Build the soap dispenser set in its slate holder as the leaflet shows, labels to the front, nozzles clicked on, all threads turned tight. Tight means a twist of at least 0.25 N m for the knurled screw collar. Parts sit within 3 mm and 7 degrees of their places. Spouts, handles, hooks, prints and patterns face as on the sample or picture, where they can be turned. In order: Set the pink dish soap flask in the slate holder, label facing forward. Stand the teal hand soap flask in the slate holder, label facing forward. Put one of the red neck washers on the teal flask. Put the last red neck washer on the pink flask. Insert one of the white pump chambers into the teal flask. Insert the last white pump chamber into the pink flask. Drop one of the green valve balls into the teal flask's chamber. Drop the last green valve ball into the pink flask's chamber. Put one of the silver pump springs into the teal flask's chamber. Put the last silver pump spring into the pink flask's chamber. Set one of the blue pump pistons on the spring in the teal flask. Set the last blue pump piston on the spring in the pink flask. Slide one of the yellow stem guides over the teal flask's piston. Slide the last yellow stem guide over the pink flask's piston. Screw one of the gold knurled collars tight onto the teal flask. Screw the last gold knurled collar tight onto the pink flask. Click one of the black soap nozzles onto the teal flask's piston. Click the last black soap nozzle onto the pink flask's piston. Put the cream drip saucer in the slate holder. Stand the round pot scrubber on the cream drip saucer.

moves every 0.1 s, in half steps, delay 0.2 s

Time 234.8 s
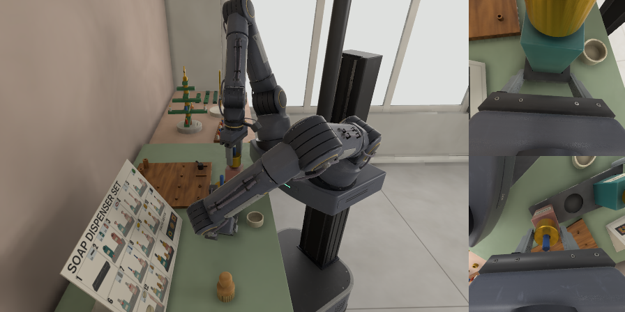C530 R500631470500600500457500409053e504515524 L489662419514576563598500478088e539564378

R502498501500382500500
R502500501500386500500
R502500501500384500500
R502500501500392500500e485506504
R502498501498432499500
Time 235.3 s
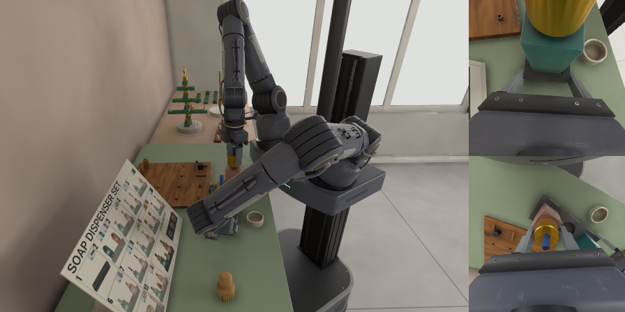C530 R500631470500600500556500417053e500517526 L489662419514576563598500478088e539564378

hold
R502498501500496500500
hold
hold
R500500503500500500482
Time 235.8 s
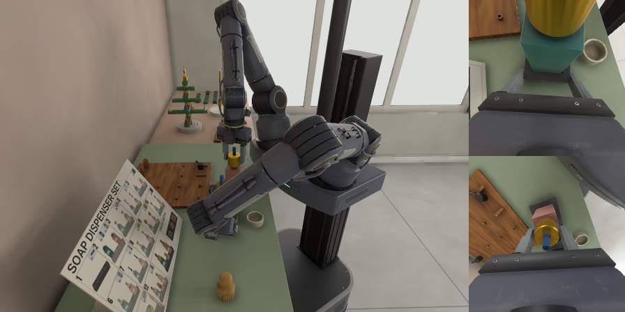C530 R500631470500600500590500456053e498518527 L489662419514576563598500478088e539564378

hold
hold
hold
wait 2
R502498501500508500500
R502498501500546500500
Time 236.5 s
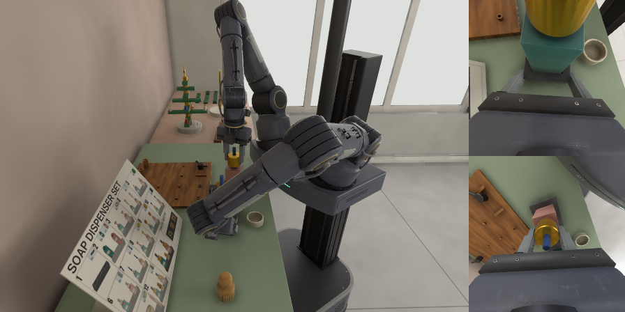C530 R500631471500600500590500456046e498518527 L489662419514576563598500478088e539564378

R502498501500588500500
R502500501500610500500
R502500501500614500500
R502498501500616500500
R502500501500616500500
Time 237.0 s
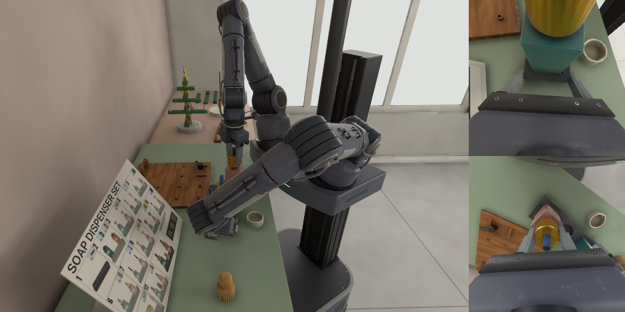C530 R500631471500600500548500412046e500517526 L489662419514576563598500478088e539564378

R502500501500616500500
R502498501500614500500
R502500501500614500500
R502500501500614500500
R502500501500616500500
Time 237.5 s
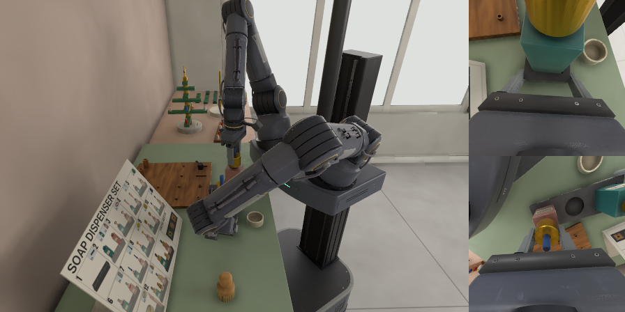C530 R500631471500600500458500409046e504515524 L489662419514576563598500478088e539564378

R502500501500616500500e522492486
R502500501500614500500
R502500501500614500500
R502500501500614500500
R502500501502614501500
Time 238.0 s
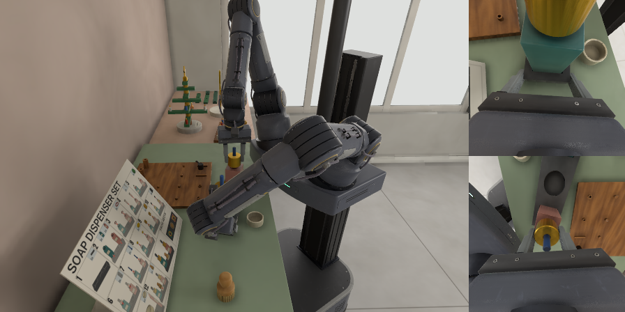C530 R500631471500600500400500500046e509513521 L489662419514576563598500478088e538564378

R502500501500616500500
R500500503500616500500
R502500501500614500500
R502500501500614500500
R502500501500616500500
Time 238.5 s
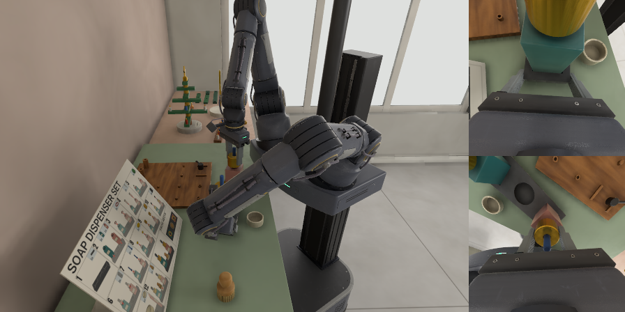C530 R500631471500600500448500585046e514512518 L489662419514576563598500478088e538564378

R502500501500614500500
R502500501500614500500
R502500501500614500500
R502500501500616500500e537498472
R502500501500614500500
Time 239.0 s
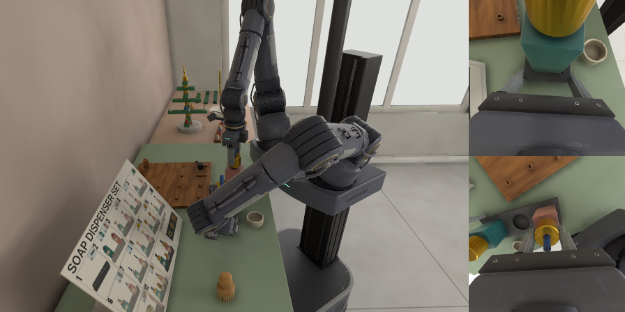C530 R500631471500600500547500588046e520511514 L489662419514576563598500478088e538564378

R502500501500616500500
R502500501500606500510
R502498501500568500507
hold
R502498501500504500500
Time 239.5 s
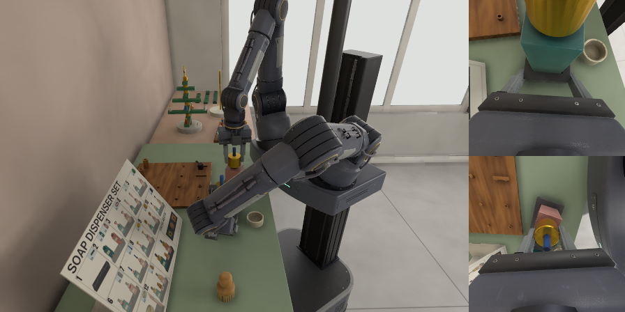C530 R500631471500600500599500517046e530510507 L489662419514576563598500478088e538564378

R502500501500492500500
R502500501500456500500
R500498503500416500500
R500498503500394500500
R502500501500392500500
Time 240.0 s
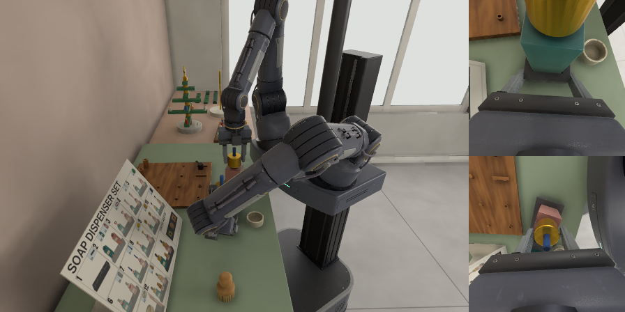C530 R500632470500600500599500517053e530510507 L489662419514576563598500478088e538564378

R502500501500392500500
R502498501500392500500
R500498503500394500500
R502498501501392498500
R503500502501390498500
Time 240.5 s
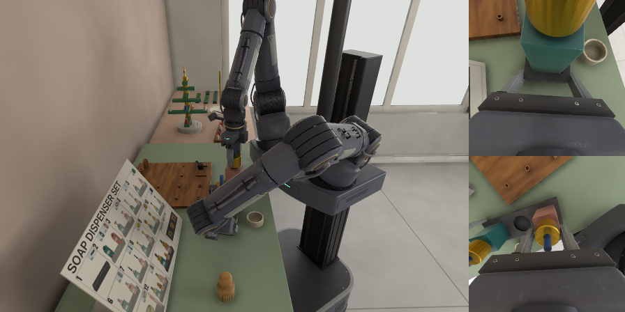C530 R500631470500600500534500594053e521510513 L489662419514576563598500478088e538564378

R502500501500392500500
R502498501500390500500
R502498501500390500500
R502498501500392500500
R500500503500392500500
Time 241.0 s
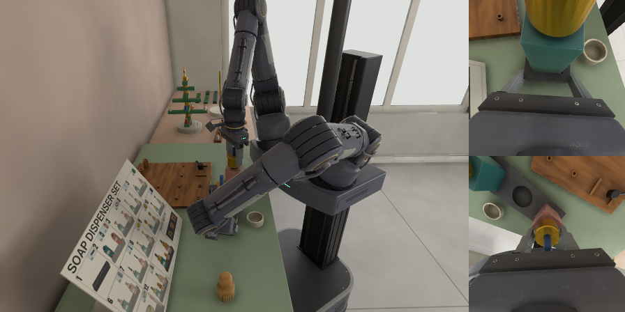C530 R500631470500600501440499580053e514512517 L489662419514576563598500478088e539564378

R500500503500390500500
R502500501500394500500
R502498501500392500500
R502498501500392500500
R502500501500390500500
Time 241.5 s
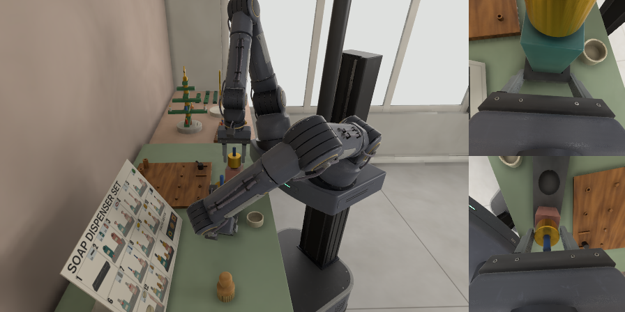C530 R500632470500600500400500496053e509513520 L489662419514576563598500478088e539564378

R502500501500392500500
R502500501500392500500
R502498501500394500500
R502498501500392500500
R502498501500392500500
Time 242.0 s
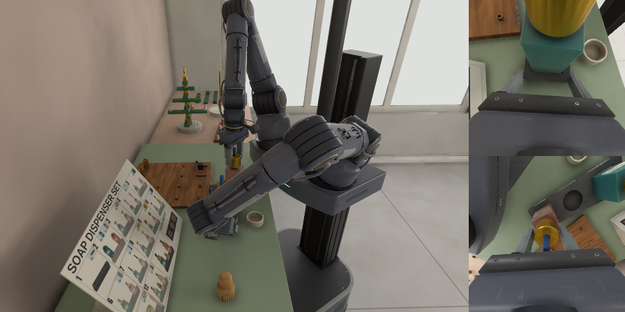C530 R500632470500600500448500415053e504515523 L489662419514576563598500478088e539564378

R502500501500390500500
R502500501500398500500
R502500501500434500500e494502501
R502498501500476500500
hold
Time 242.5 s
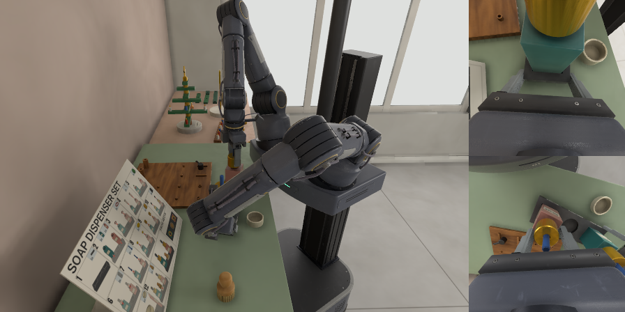C530 R500632470500600500537500407053e500517525 L489662419514576563598500478088e539564378

hold
R502500501500502500482
hold
hold
hold
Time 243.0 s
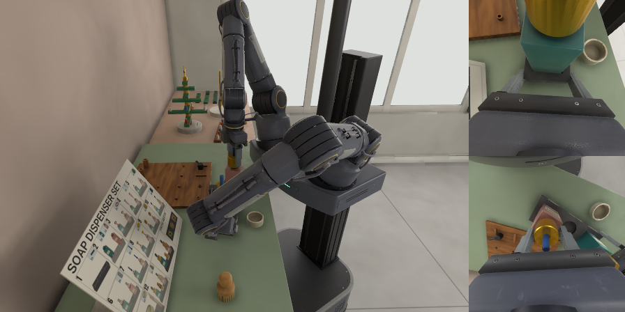C530 R500631470500600500541500409053e500516525 L489662419514576563598500478088e539564378

R502498501500506500500
R502498501500546500500
R502498501500588500500
R502498501500610500500
R502498501500616500500
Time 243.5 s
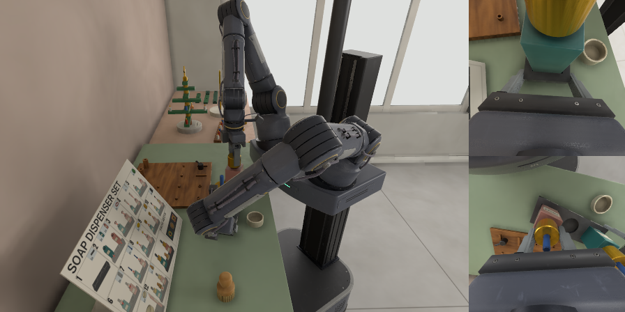C530 R500632470500600500521500402046e501516525 L489662419514576563598500478088e539564378

R502498501500618500500
R502498501500616500500
R502498501500616500500
R500498503500618500500
R500498503500618500500
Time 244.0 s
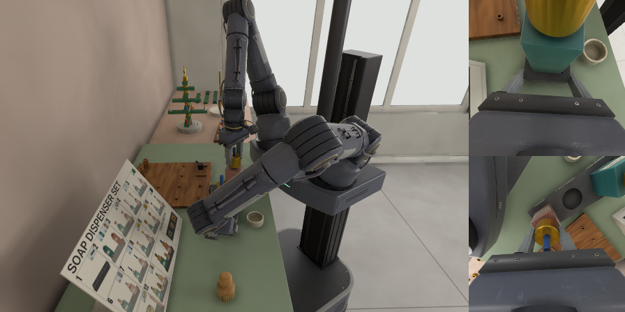C530 R500632470500600500427500431046e505514523 L489662419514576563598500478088e539564378

R500498503500614500500
R502498501502616501500
R502500501502614501500
R500500503500616500500
R500498503500614500500e526494484
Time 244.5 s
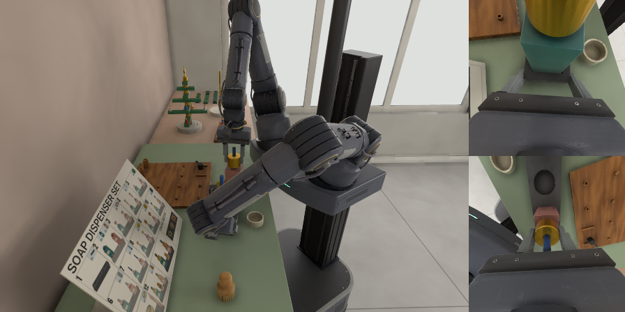C530 R500632471500600500404500529046e509513520 L489662419514576563598500478088e539564378

R500498503500610500500
R502500501502600501500
R502498501500586500500
R500498503500574500500
R500498503500562500500
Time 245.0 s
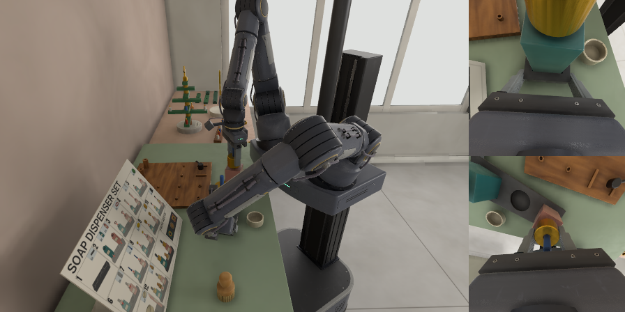C530 R500632471500600500468500595046e515511516 L489662419514576563598500478088e538564378

R502498501500552500500
R502498501502544501500
R502498501500538500500
R502498501500534500500
R503498502500532500500
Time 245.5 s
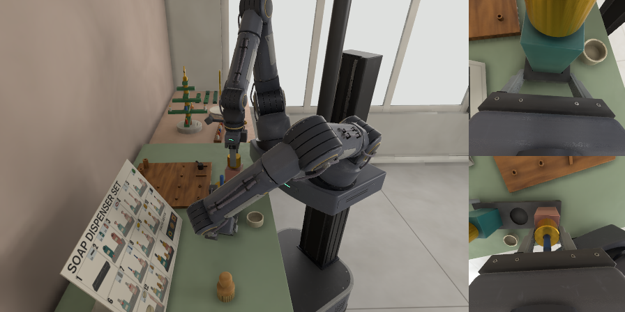C530 R500632471500600500518500598046e519511514 L489662419514576563598500478088e538564378

R503498502500530500500
R502498501500530500500
R502498501500530500500
R502498501500532500500
R500498503500532500500
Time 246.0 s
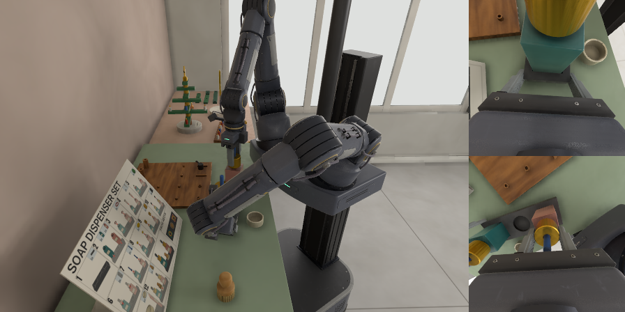C530 R500632471500600500542500591046e521511513 L489662419514576563598500478088e538564378

R502498501500532500500
R502500501500534500500
R502500501500532500500
R500498503500524500500
R500498503500516500500
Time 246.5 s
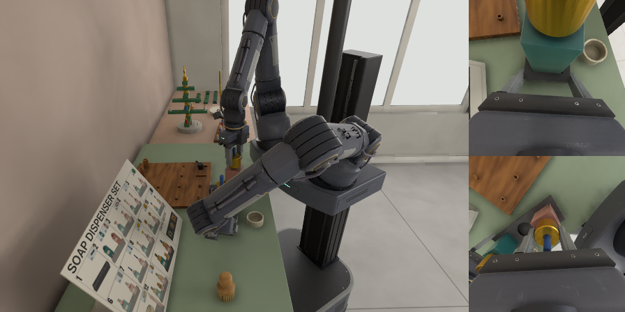C530 R500632471500600500568500574046e523510511 L489662419514576563598500478088e538564378

R500498503500514500500
R502498501500514500500
R502498501500512500500
R502498501500500500500
hold
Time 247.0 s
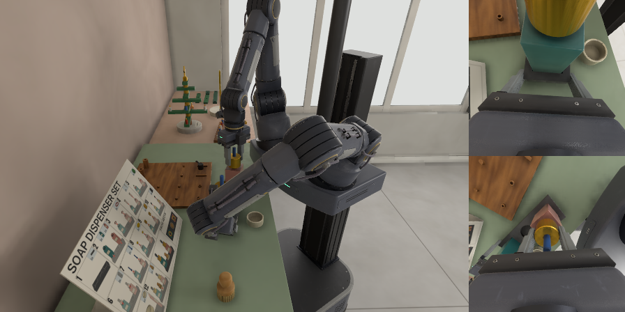C530 R500632471500600500576500565046e524510510 L489662419514576563598500478088e538564378

R502498501500498500500
hold
hold
R502498501500506500500
R502498501500512500500
hold
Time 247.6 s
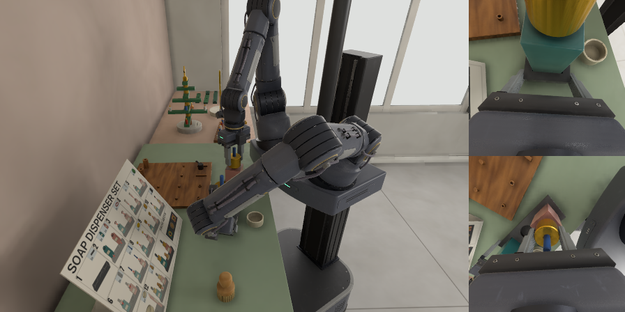C530 R500632471500600500576500565046e525510510 L489662419514576563598500478088e538564378

R500498503500510500500
hold
hold
R502498501500506500510
hold
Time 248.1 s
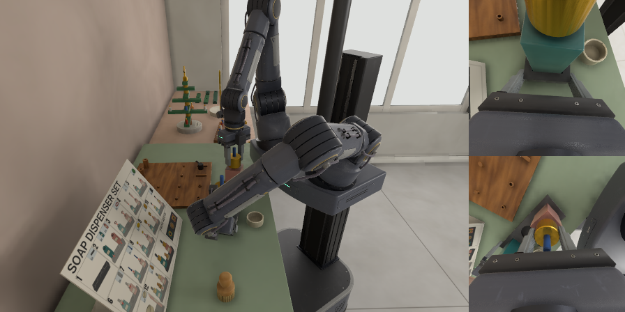C530 R500632471500600500578500563046e525510510 L489662419514576563598500478088e538564378

hold
hold
R500490503
R500472503
R502448501
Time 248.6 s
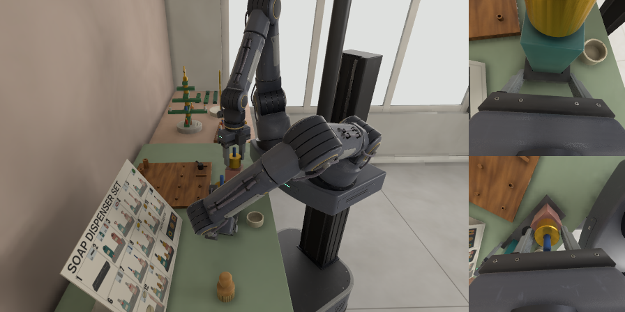C530 R500632471500600500579500561056e525510510 L489662419514576563598500478088e538564378

R502424501
R492418501500498500500
R473428500500496500500
R447454499500490500483
R418480498500482500500
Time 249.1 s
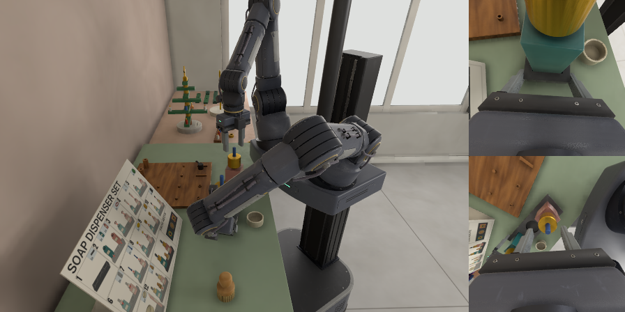C530 R499618471500600500579500561056e526509525 L489662419514576563598500478088e538564378

R399502497500478500500
R396516498500476500500
R395524497499474502500
R399528497500474503500
R397532496500474503500
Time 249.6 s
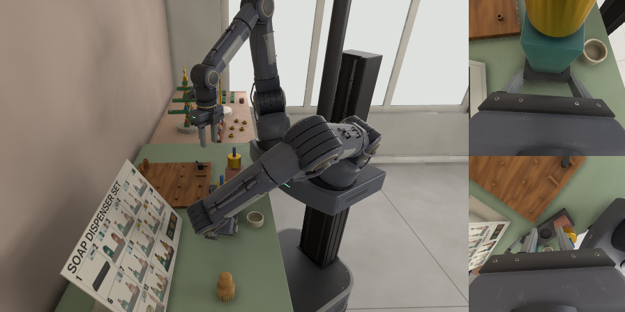C530 R475614470501600500567499574039e520510519 L489662419514577563598500478088e538564378

R397534496499474502500
R399536497499476502500
R401536498500476500500
R401540498500474500500
R402542497499474502500
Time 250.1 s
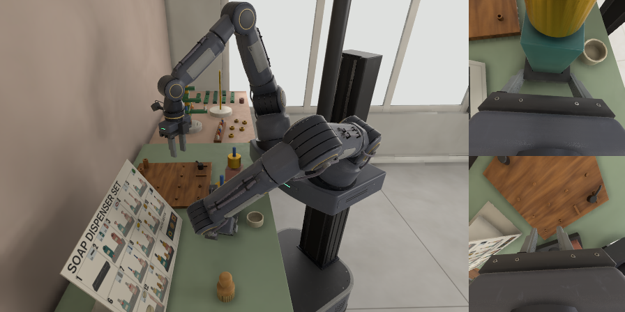C530 R448623469500600500549500587039e504517504 L489662419514577563598500478088e539564378

R404544498499474502500
R404546498499474502500
R406552497499476502500
R412554497499476502500
R417558496499476502500
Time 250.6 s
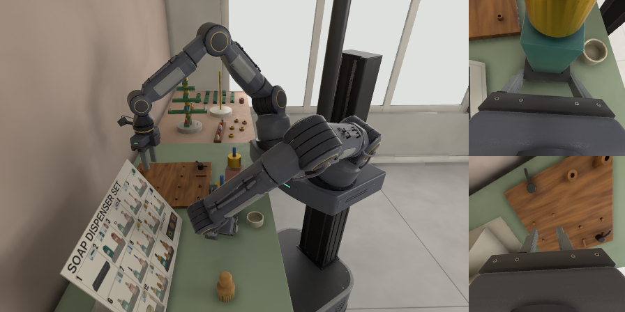C530 R422635468500600500527499596039e484532497 L489662419514577563598500479088e539564378

R426562497499478502500
R447560499500484500500
R471546499
R490528500499498502500
hold
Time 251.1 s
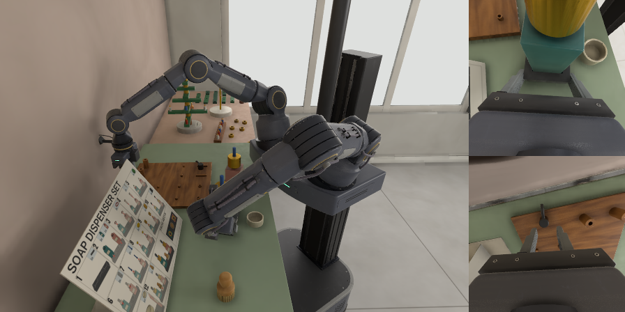C530 R404651468501600500510499600039e468552494 L489662419514577563598500479088e539564378

hold
hold
hold
R502514494500502500500
R503528490500504500500
R501532491500504500500
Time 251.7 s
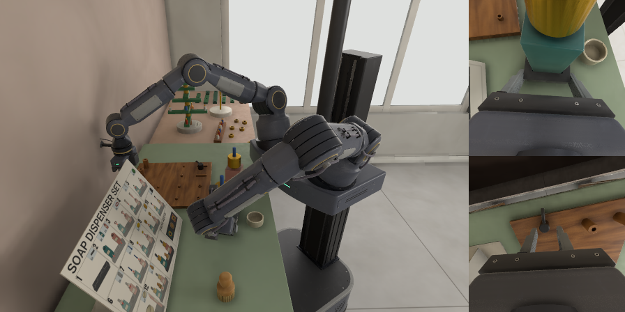C530 R403653468500600500509500600039e467555494 L489662419514577563598500479088e539564378

R501524498
R502514501
hold
hold
R502498501499500502473
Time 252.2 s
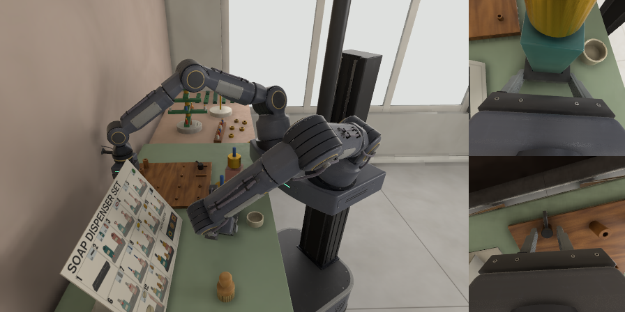C530 R403660466500600500512500599039e465560492 L489662419514577563598500479088e539564378

hold
R502500501500500500500
hold
hold
hold
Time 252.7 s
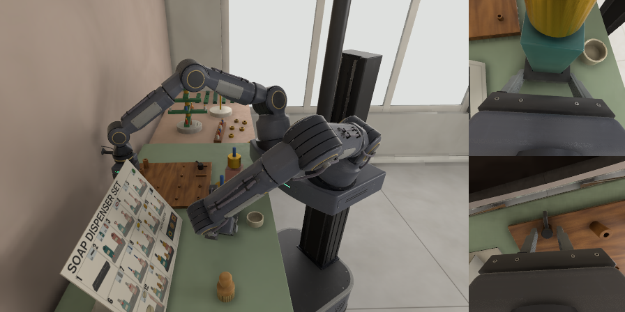C530 R403660466500600499512501599039e465559492 L489662419514577563598500479088e539564378

hold
hold
R506478499
R512456496500496500500
R531434488500478500500
R551426480500458500500
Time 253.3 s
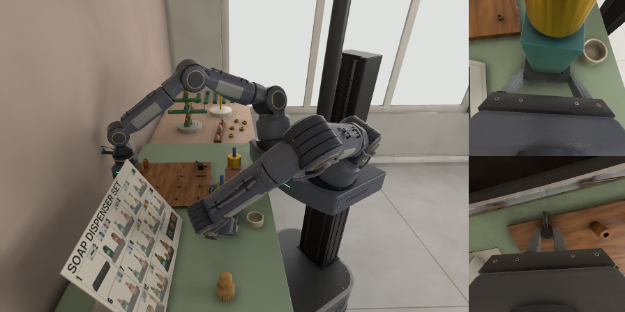C530 R403659466500600500512500599023e465559492 L489662419514577563598500479088e539564378

R564428472500440500500
R568438472500426500500
R568446472501420498500
R568448472501420498500
R570452471500420500500
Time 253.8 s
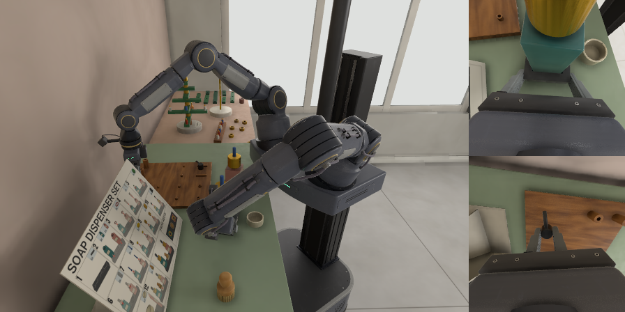C530 R416642461500600499471500596023e475543495 L489662419514577563598500478088e539564378

R572452470500418500500
R572454470500420500500
R574454469500418500500
R574456469500418500500
R575458467500418500500
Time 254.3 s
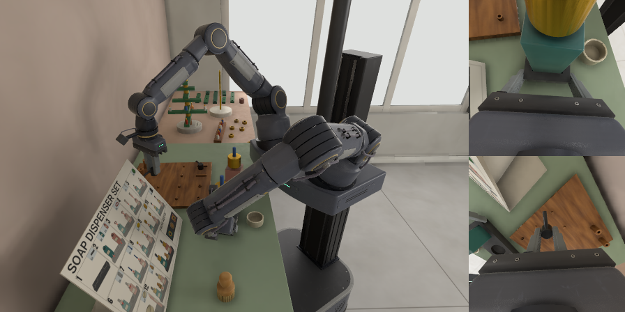C530 R434630453500600500414500552023e483531500 L489662419514576563598500478088e539564378

R576460468501420498500
R576462468501420498500
R576462468500420500500
R575464470500420500500
R579464468500418500500
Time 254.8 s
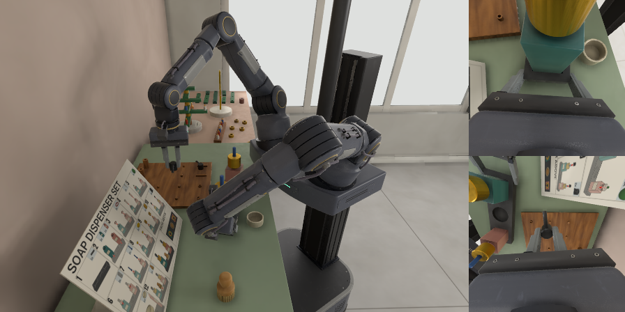C530 R453619444500600500402500481023e489525504 L489662419514576563598500478088e539564378

R576468468500420500500e516492494
R577470467498420499500
R580474466498422499500
R584484464500434500500
R586496465500448500500
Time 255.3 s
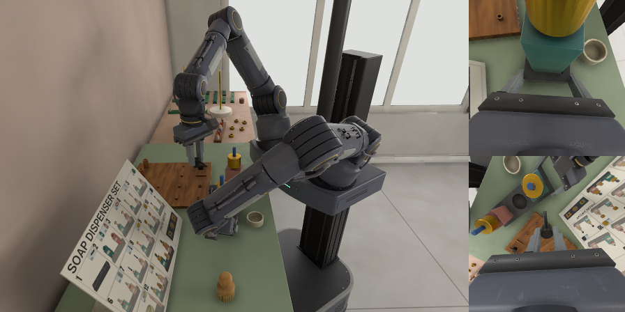C530 R473611435500600500440500420023e494522505 L489662419514576563598500478088e539564378

R566512473500468500500
R536524487500486500500
R514520498
hold
hold
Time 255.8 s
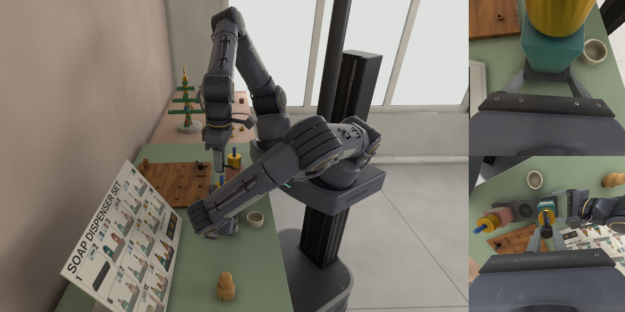C530 R490611427500600500476500403023e496523499 L489662419514576563598500478088e538564378

hold
R500500500
R501504498
R503508500
R502510501
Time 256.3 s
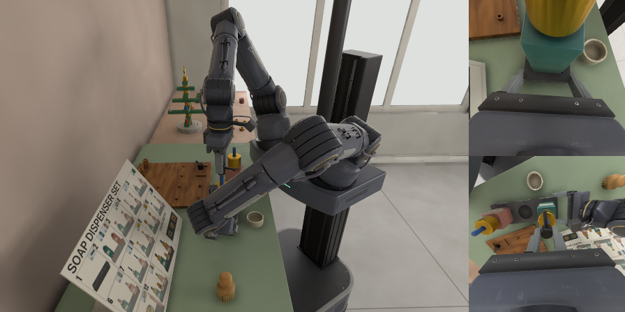C530 R490612427500600500476500403023e496523499 L489662419514576563598500478088e539564378

R502508501
R500508503
R500508503
R500508503
R502508501
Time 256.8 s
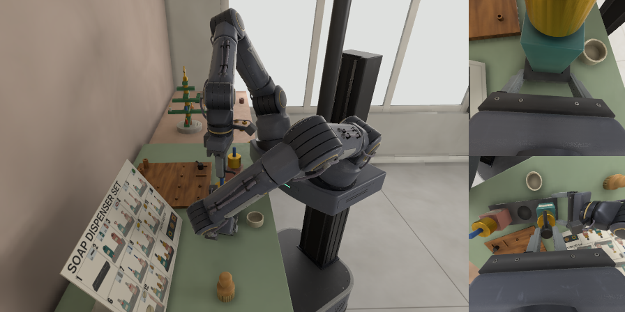C530 R490615427500600500476500403023e495524498 L489662419514576563598500478088e539564378

R502510501
R502510504
R502512504
R502514504
R500516503
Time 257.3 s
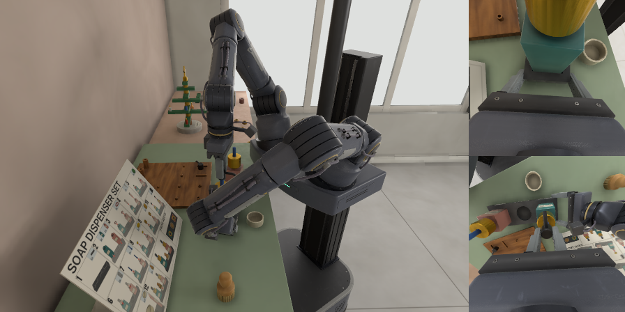C530 R490616426500600500476500403023e495524497 L489662419514576563598500478088e538564378

R500518503
R501522506
R501524506
R501526506
R501528506
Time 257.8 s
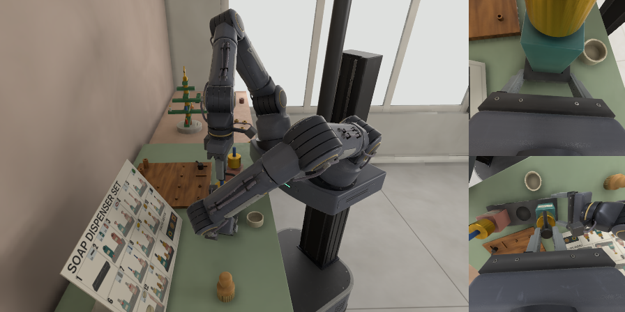C530 R490617426499600499476499403023e495524497 L489662419514576563598500478088e538564378

R501528506
hold
R501524506
R501518506
R501514506
R501510506
R502508504
R502504504
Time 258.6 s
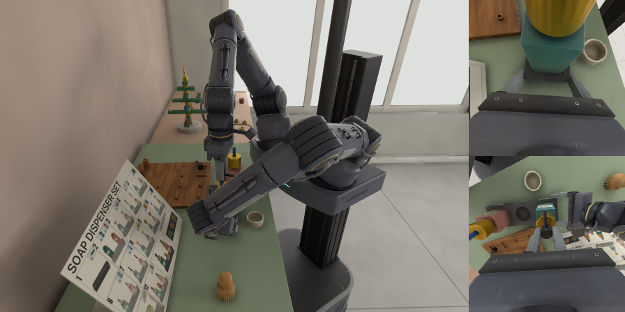C530 R490618426500600499476499403023e495524497 L489662419514576563598500478088e538564378

R502500504
R502498504
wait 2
R502498501
hold
R502498501500500500510
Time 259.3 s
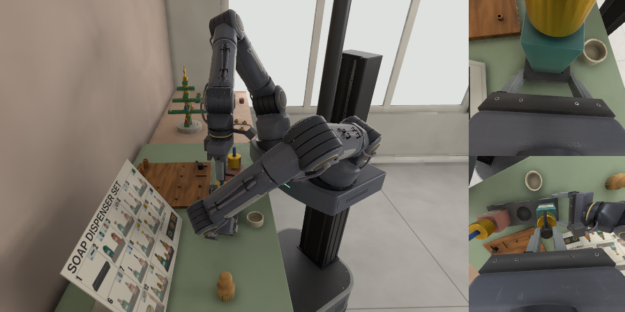C530 R490618427500600500476500403023e495524497 L489662419514576563598500478088e539564378

hold
hold
hold
hold
hold
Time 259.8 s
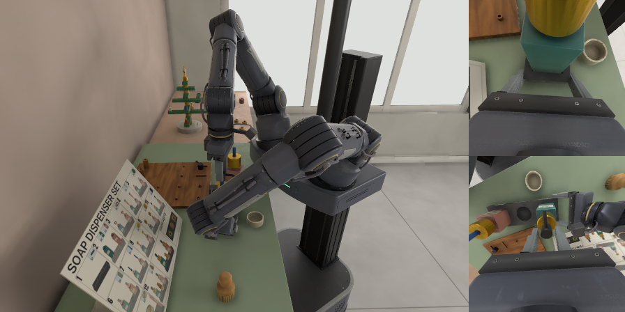C530 R490618427500600500476500403033e495524497 L489662419514576563598500478088e539564378

R500490503
R500472503
R497458515500502500500
R491456537500508500500
R481472565500514500506
R472494588500520500500
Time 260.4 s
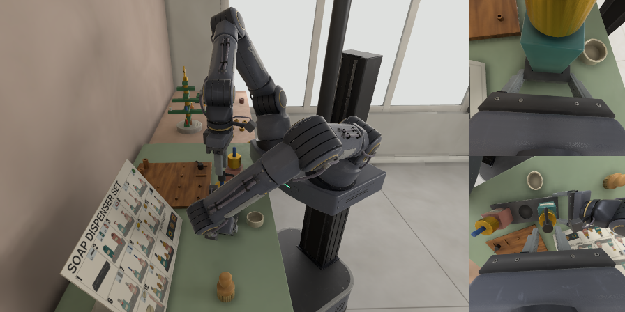C530 R490613427500600500476500403033e496523499 L489662419514576563598500478088e539564378

R468516600500524500500
R468528605500526500500
R471534600500526500500
R470538599500528500500
R471540597500526500500
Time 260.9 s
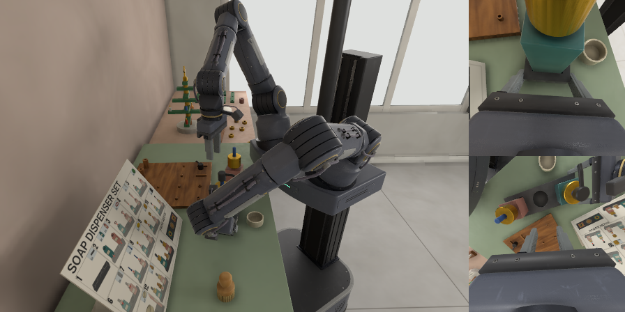C530 R483613449500600500459500409039e498518517 L489662419514576563598500478088e539564378

R469544596500526500500
R470546594500526500500
R471548592502526501500
R473550594502526501500
R473554591500526500500
